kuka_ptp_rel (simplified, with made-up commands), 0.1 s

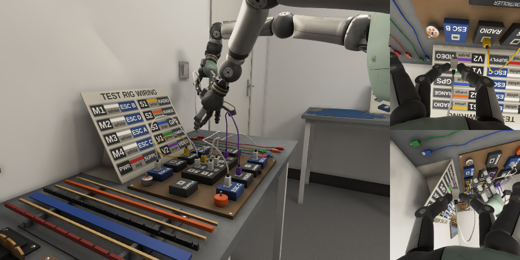R joints 108 31 -125 40 -70 60 -56, 702 -318 246, 8 53 -84, -96 27 8, 11, tips 0 -13 145, 23 103 129, 0 15 146, -23 102 130. L joints 105 -11 -119 74 -54 -8 76, 653 -136 132, 52 -11 -85, 19 98 -1, 11, tips 0 13 145, 23 -103 129, 0 -16 146, -23 -101 130. Torso joints 721. Base. Camera 347 752 317, 33 -92 -21, -94 -34 0

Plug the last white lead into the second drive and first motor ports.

R: PTP_REL {A1 0.07, A2 0.04, A3 0.01, A4 0.06, A5 -0.05, A6 -0.02, A7 -0.01}
R: GRIP(0.0)
L: PTP_REL {A1 -1.47, A2 -0.31, A3 -0.54, A4 -0.67, A5 0.68, A6 -0.98, A7 -0.36}
L: GRIP(0.0)
